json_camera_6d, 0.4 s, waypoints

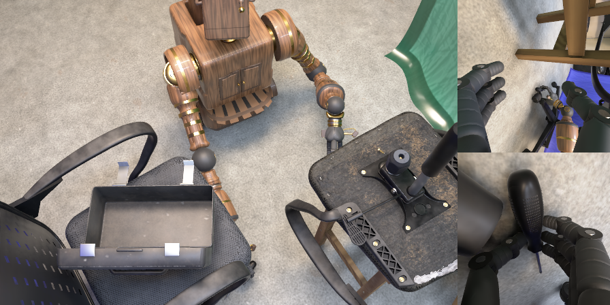R 59 522 1997, 21 73 65, 63 41 -66, 17, tips 0 -18 144, 23 20 146, 0 17 146, -23 18 146. L 439 37 1961, -1 100 7, -25 6 -97, 79, tips 0 49 145, 23 -48 146, 0 -48 147, -23 -48 147. Camera 2043, -5 -45 -89
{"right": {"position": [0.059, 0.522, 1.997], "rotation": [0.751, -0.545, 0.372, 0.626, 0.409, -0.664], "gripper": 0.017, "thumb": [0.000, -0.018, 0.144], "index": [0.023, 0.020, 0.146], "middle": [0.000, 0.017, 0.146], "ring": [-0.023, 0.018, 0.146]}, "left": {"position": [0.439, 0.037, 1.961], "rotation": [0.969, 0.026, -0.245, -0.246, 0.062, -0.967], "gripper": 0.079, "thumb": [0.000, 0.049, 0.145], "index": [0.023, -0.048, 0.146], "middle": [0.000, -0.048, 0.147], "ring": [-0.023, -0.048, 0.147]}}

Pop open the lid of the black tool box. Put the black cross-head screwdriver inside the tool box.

{"right": {"position": [0.058, 0.521, 1.990], "rotation": [0.753, -0.543, 0.373, 0.625, 0.410, -0.665], "gripper": 0.002, "thumb": [0.000, -0.009, 0.141], "index": [0.023, 0.014, 0.144], "middle": [0.000, 0.011, 0.144], "ring": [-0.023, 0.012, 0.144]}, "left": {"position": [0.439, 0.038, 1.961], "rotation": [0.969, 0.026, -0.244, -0.245, 0.062, -0.967], "gripper": 0.080, "thumb": [0.000, 0.050, 0.145], "index": [0.023, -0.048, 0.146], "middle": [0.000, -0.048, 0.147], "ring": [-0.023, -0.048, 0.147]}}
